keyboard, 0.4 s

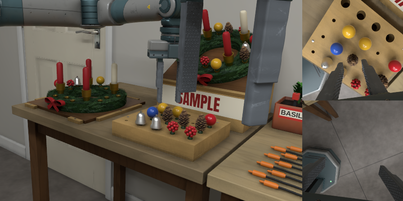R 81 90 361, 0 100 0, 38 0 -92, 128. L 60 232 881, 0 100 0, 99 0 15, 43. Base. Camera 358, 1 26 96, 100 -4 0

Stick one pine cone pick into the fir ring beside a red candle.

L> f40
